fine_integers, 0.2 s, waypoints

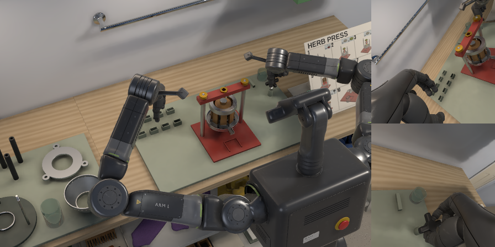R 600 -254 86, 0 0 -100, 72 -70 0, 9, tips 15 29 125, 15 61 125, 6 44 65, -10 41 58, -21 41 52. L 459 263 283, 0 0 -100, -87 50 0, 40, tips 15 -19 124, 24 -74 125, 6 -75 125, -10 -40 66, -22 -39 59. Base. Camera -571 635 1434, 61 -28 -74, -42 -91 -1
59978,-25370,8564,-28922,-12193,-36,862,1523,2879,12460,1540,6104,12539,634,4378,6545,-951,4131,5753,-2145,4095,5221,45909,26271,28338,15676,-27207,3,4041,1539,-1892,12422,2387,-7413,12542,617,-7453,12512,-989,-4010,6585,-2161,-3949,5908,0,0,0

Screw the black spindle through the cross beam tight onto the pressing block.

59975,-25433,9367,-28923,-12191,-38,0,1639,4408,12047,1753,4691,12131,633,4376,6293,-1004,4189,5644,-2130,4145,5111,45894,26275,28342,15675,-27206,7,4042,1606,-1944,12439,2392,-7412,12511,628,-7515,12516,-992,-4003,6587,-2137,-3946,5880,-5,23,5
